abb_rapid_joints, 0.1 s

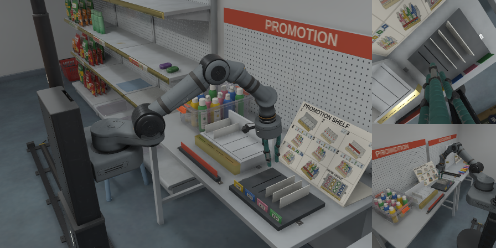R joints 47 -30 50 82 -7 45 -32, 636 -238 124, 17 0 -99, 0 -100 0, 30. Torso joints 811. Base. Camera -263 -1160 944, 43 78 -45, 86 -51 -5
MoveAbsJ [46.8,-30.3,49.9,82.4,-7.0,45.0,-31.8], vmax, fine, tool0;
g_MoveTo 29.8;
Set_torso [810.7];
Set_base [0.0,0.0,0.0];

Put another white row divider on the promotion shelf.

MoveAbsJ [48.6,-27.1,53.3,78.4,-6.4,46.0,-37.5], vmax, fine, tool0;
g_MoveTo 29.3;
